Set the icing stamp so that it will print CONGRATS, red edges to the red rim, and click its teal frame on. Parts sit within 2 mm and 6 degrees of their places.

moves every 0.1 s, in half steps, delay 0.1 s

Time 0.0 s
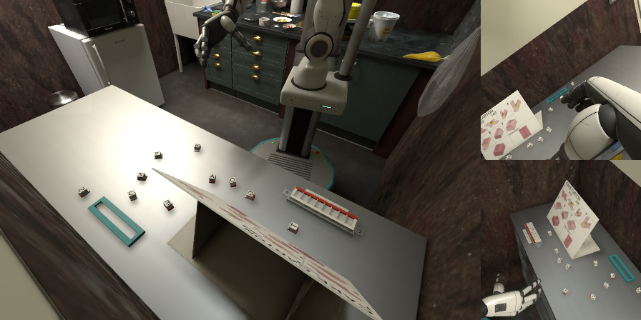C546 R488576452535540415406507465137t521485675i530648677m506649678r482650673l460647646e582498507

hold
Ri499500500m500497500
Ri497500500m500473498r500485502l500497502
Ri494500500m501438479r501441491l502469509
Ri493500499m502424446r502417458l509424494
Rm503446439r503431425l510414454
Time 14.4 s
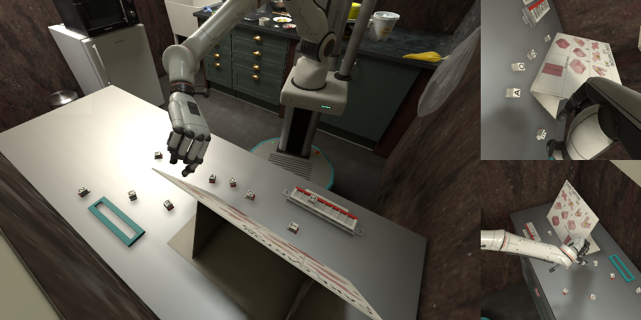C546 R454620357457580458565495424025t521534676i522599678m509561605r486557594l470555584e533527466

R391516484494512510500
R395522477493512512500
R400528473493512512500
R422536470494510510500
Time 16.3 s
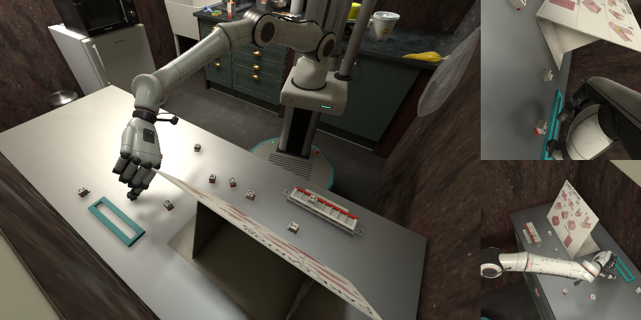C546 R418632348443572460554497416025t521534676i522599678m509561605r486557594l470555584e515559458

R502510501498502499500t500502500i500497500
R500522500498502496500t500504500i500495500
R500530500499502497500
R500526500t500504500i500495500
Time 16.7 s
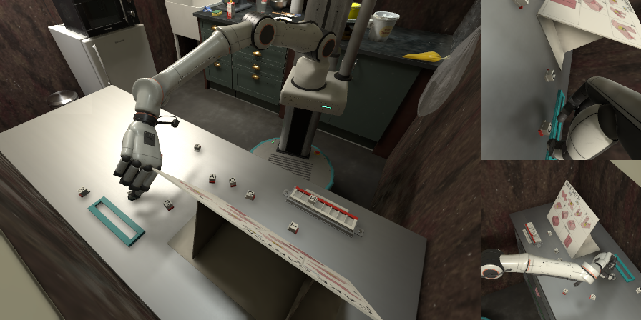C546 R418636348444573460553495415020t522537676i522595678m509561605r486557594l470555584e515561457

R503516502t500503500i500495500
R503508502t500503500i500495500
R502502501t500503500i500494500
Rt499503500i500494500
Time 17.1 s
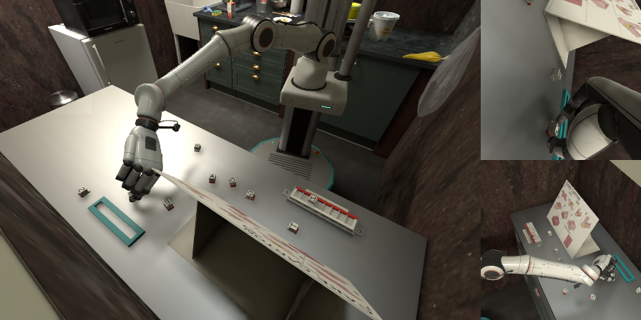C546 R418640348443572461553495415014t522541676i522590678m509561605r486557594l470555584e514563457

Rt499504500i500494500
Rt500504500i501494500
Rt500504500i501494500
Rt500501500i500498499
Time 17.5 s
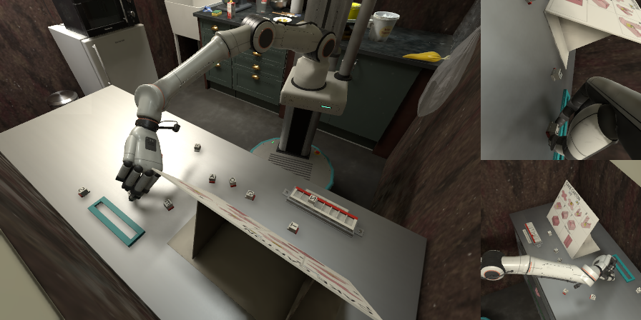C546 R418640348443572461553495415007t521544677i523583679m509562605r486557594l470555584e514563457

R503496502t501506498i501493497m500500499r500500498l500500499
R503488502t501512497i501488496m500500495r500500496l501500496
R503474502500502500500t501515495i502486495r500500496
R507450504503506495500m500500495r500500496l501501496
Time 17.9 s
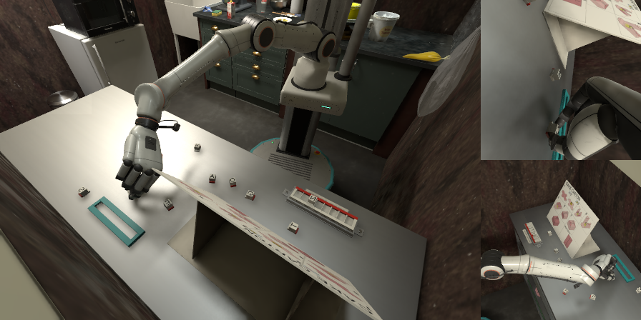C546 R418638348443572461553495415005t521545676i523581678m509562602r486557591l470555582e514562457

R517432506507512488500t502516496i503486495m500500495r500500496l501501496
R542424516512522479500r500500496
R566430526516528473500t502515496m500500496r500501496l500501497
R587438529514532473500m500500496r500501496l500501497
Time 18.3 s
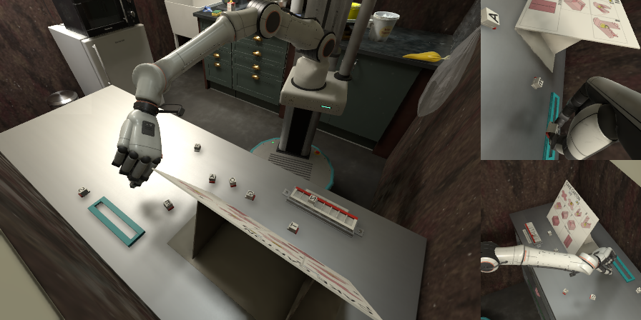C546 R424626351448581472542495409005t521546676i524581678m509562597r486557586l470557577e518552458

R605454528512532477500
R612468523510530480500m500500496r499501497l500501497
R618474517506530483500
R620482514505528487500m500501497r499502498l500501498
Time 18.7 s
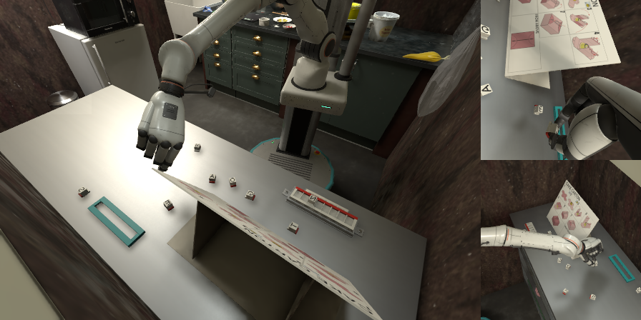C546 R447617358458590489519496402005t521546676i524581678m509562592r486558582l470558574e533529462

R623488509503528490500
R610492503503524495500
R596494499502520497500m500501499r500502498l500501499
R584496499501518498500
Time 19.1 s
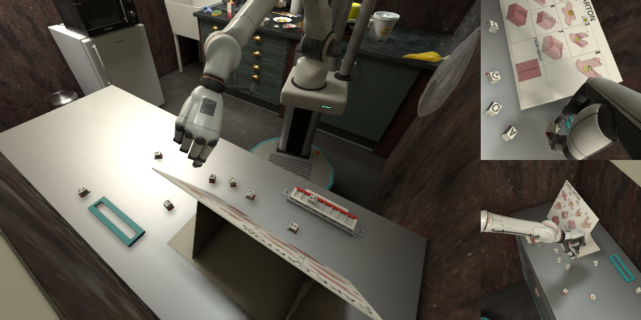C546 R472615360462592498499497400005t521546676i524581678m509563590r486559580l469559573e550515467

R575498499502516501500
R566498495502514501500
R561498495502512501500
R559498496501512503500t503515496i501486496
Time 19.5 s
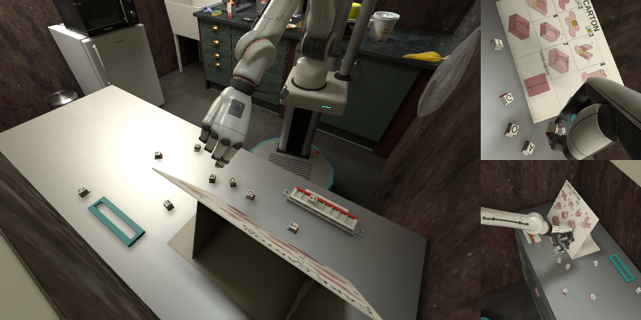C546 R488615359461592502487497401006t521546676i524581678m509564589r486561579l469560572e560510469

R558498493501512503500
R558500493502512504500
R561500492501512505500
R564502490500512507500
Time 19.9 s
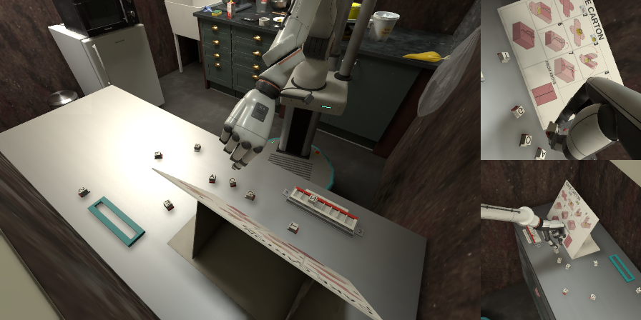C546 R500615358459591507479498402006t522546676i523582679m509564589r486561579l469560572e566508470

R579504485502516508500
R601506479504520512500
R614508473506524517500
R619512469507526520500
